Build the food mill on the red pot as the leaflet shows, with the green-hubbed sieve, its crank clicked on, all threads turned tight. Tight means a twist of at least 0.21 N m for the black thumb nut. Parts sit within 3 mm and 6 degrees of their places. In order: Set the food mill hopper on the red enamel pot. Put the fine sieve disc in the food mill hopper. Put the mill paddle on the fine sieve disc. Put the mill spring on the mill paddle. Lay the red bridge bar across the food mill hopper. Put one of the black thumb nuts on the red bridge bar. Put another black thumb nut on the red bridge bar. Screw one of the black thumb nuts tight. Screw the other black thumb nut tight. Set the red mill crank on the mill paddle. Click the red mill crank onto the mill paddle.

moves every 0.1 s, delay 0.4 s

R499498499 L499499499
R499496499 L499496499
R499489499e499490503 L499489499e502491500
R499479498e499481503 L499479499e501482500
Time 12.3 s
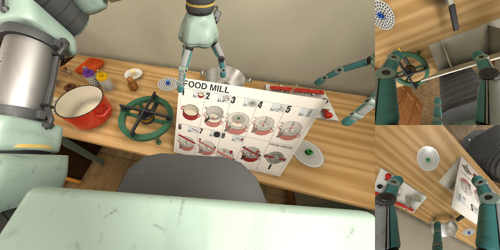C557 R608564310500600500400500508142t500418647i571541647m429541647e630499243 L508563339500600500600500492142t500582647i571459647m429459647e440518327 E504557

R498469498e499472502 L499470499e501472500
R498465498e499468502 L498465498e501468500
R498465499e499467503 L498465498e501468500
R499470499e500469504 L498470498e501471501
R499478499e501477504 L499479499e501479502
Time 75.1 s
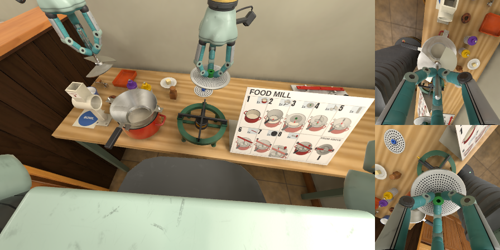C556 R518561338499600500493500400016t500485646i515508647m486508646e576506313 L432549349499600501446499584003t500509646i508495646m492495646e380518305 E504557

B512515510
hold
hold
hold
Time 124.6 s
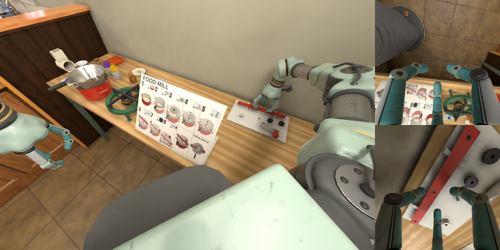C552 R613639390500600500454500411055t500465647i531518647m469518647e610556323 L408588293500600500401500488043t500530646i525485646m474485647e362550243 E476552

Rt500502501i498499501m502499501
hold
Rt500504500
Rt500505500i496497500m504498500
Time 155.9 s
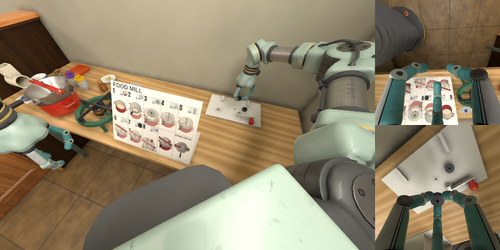C552 R570618393500600500514500401021t500483646i516509646m483510646e600541331 L408588293500600500401500488043t500530646i525485646m474485647e363550243 E476552

R433460504
R433460504
R435460503
R437462503
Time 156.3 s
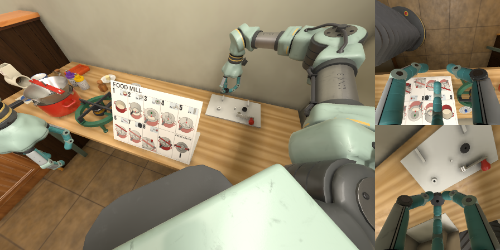C552 R549606395500600500514500401021t500483646i516509646m483510646e589535337 L408588293500600500401500488043t500530646i525485646m474485647e363550243 E476552

R447467502
R458474502
R475483500
R487491499
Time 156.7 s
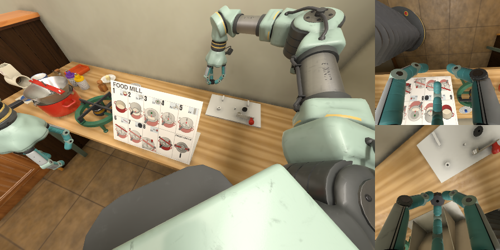C552 R529594397500600500514500401021t500483646i516509646m483510646e573529341 L408588293500600500401500488043t500530646i525485646m474485647e363550243 E476552

hold
hold
R501499499
hold
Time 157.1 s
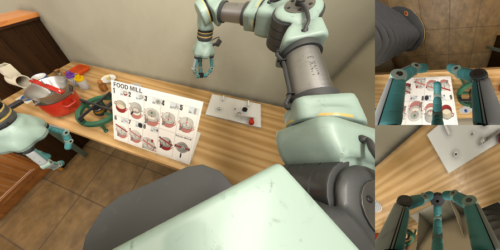C552 R519588398500600500514500401021t500483646i516509646m483510646e564526343 L408588293500600500401500488043t500530646i525485646m474485647e363550243 E476552

hold
hold
hold
R502499499
hold
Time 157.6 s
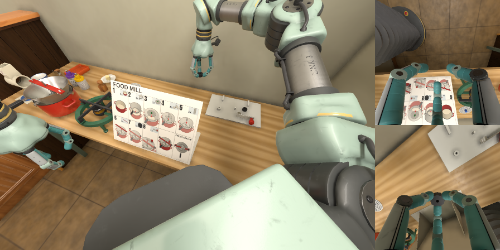C552 R518588398500600500514500401021t500483646i516509646m483510646e564526343 L408588293500600500401500488043t500530646i525485646m474485647e363550243 E476552

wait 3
B502502500
B507508502
B514516504
B523525506
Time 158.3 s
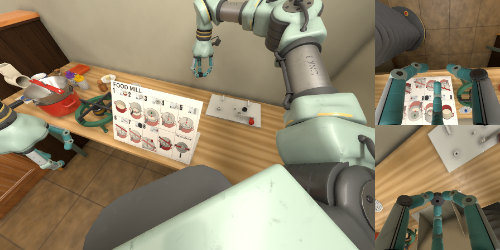C552 R519588398500600500514500401021t500483646i516509646m483510646e564526343 L408588293500600500401500488043t500530646i525485646m474485647e363550243 E476552

B530534507
B536541509
B541546510
B545550512
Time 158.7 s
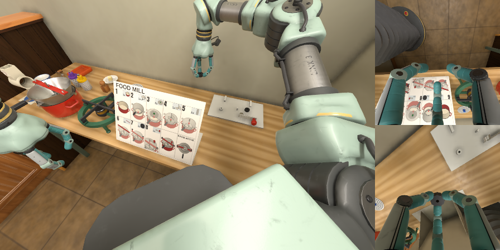C552 R518588399499600500514500401021t500483646i516509646m483510646e560526344 L407588294499600500401499488043t500530646i525485646m474485647e360550244 E476552

B546552512
B546553512
B546552512
B544550511
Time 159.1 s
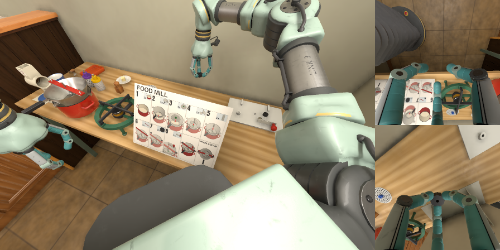C552 R518588398500600500514500401021t500483646i516509646m483510646e563526343 L407589293500600500401500488043t500530646i525485646m474485647e363550243 E476552

B540545510
B535540509
B530533508
B523525506
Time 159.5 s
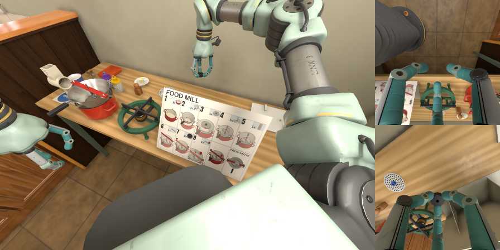C552 R519588398500600500514500401021t500483646i516509646m483510646e564526342 L408588293500600500401500488043t500530646i525485646m474485647e363549243 E476552

B515516504
B507508502
B505504501
B509505502
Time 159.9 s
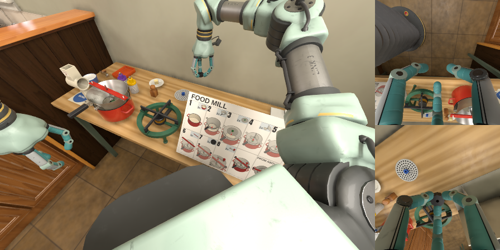C552 R520588398500600500514500401021t500483646i516509646m483510646e566525342 L409589292500600500401500488043t500530646i525485646m474485647e365549243 E476552

B517510504
R495501501500500500500 B526516506
B534521507
R493500501 B540524508
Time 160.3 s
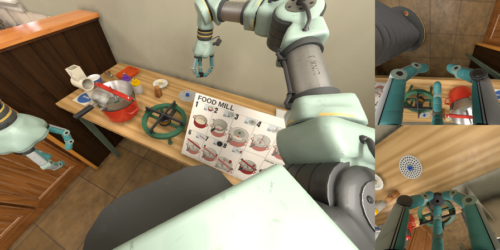C552 R519588398500600500514500401021t500483646i516509646m483510646e563525343 L408588293499600500401499488043t500530646i525485646m474485647e362549244 E476552

B544527510
B548529511
B551531511
B553532511
